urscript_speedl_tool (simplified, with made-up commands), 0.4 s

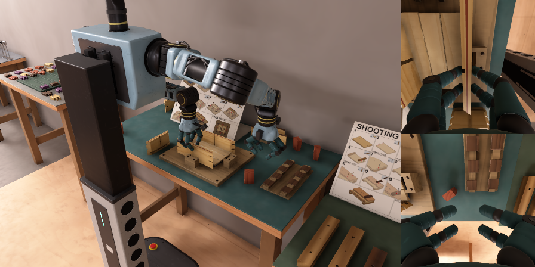R 201 631 947, 0 100 0, 76 0 -65, 32, tips 19 -24 109, 19 24 110, -19 24 109, -19 -25 109. L -68 691 1135, 0 100 -1, -66 -1 -75, 8, tips 19 10 131, 19 -14 131, -19 -14 131, -19 11 130. Base. Camera 781, -2 49 87, 100 4 0

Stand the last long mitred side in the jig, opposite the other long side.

right: speedl(in_tool([0.000, 0.000, 0.000, 0.00, 0.00, 0.00]), a=5)
right: rq_move(181)
right: set_thumb([0.000, 0.000, 0.000])
right: set_index([0.000, 0.000, 0.000])
right: set_middle([0.000, 0.000, 0.000])
right: set_ring([0.000, 0.000, 0.000])
left: speedl(in_tool([-0.001, 0.001, 0.024, 0.00, 0.00, 0.00]), a=5)
left: rq_move(255)
left: set_thumb([0.000, 0.000, 0.000])
left: set_index([0.000, 0.000, 0.000])
left: set_middle([0.000, 0.000, 0.000])
left: set_ring([0.000, 0.000, 0.000])
set_base([0.000, 0.000, 0.000])
